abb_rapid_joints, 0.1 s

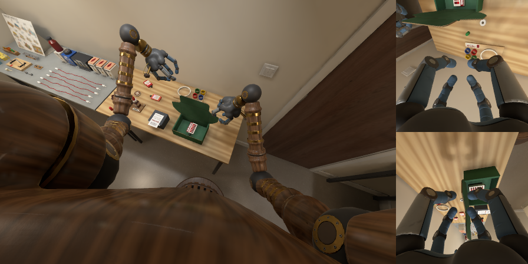R joints 16 16 -37 116 30 -109 -81, 588 10 238, 12 39 -91, -48 83 29, 44, tips 0 -32 179, 32 0 179, 0 31 179, -32 0 179. L joints 52 41 -40 99 62 -109 -35, 712 356 361, 22 -48 -85, -56 64 -52, 45, tips 0 32 179, 32 0 179, 0 -32 179, -32 0 179. Torso joints 572. Base. Camera 97 19 945, 42 12 -90, 27 -96 0
T_ROB_R: MoveAbsJ [15.6,15.7,-37.1,115.7,29.6,-109.0,-81.1], vmax, fine, tool0;
T_ROB_R: g_MoveTo 44.0;
T_ROB_R: Set_thumb [0.0,-32.2,178.8];
T_ROB_R: Set_index [32.3,-0.3,178.9];
T_ROB_R: Set_middle [0.5,31.4,178.6];
T_ROB_R: Set_ring [-32.1,0.2,178.7];
T_ROB_L: MoveAbsJ [52.2,40.7,-39.9,98.6,62.3,-109.3,-35.4], vmax, fine, tool0;
T_ROB_L: g_MoveTo 44.7;
T_ROB_L: Set_thumb [0.0,32.2,178.7];
T_ROB_L: Set_index [32.2,-0.3,179.2];
T_ROB_L: Set_middle [-0.2,-32.1,178.9];
T_ROB_L: Set_ring [-31.9,-0.3,179.2];
Set_torso [571.6];
Set_base [0.0,0.0,0.0];

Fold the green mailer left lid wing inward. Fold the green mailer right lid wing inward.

T_ROB_R: MoveAbsJ [15.6,15.8,-37.1,115.8,29.7,-109.2,-81.1], vmax, fine, tool0;
T_ROB_R: g_MoveTo 44.5;
T_ROB_R: Set_thumb [0.0,-32.3,178.8];
T_ROB_R: Set_index [31.8,-0.3,179.3];
T_ROB_R: Set_middle [0.4,31.8,178.7];
T_ROB_R: Set_ring [-31.9,0.2,178.7];
T_ROB_L: MoveAbsJ [54.9,46.5,-48.1,94.2,65.9,-105.4,-43.0], vmax, fine, tool0;
T_ROB_L: g_MoveTo 45.2;
T_ROB_L: Set_thumb [0.0,32.2,178.4];
T_ROB_L: Set_index [32.1,-0.3,179.3];
T_ROB_L: Set_middle [-0.2,-32.2,178.9];
T_ROB_L: Set_ring [-31.8,-0.3,179.3];
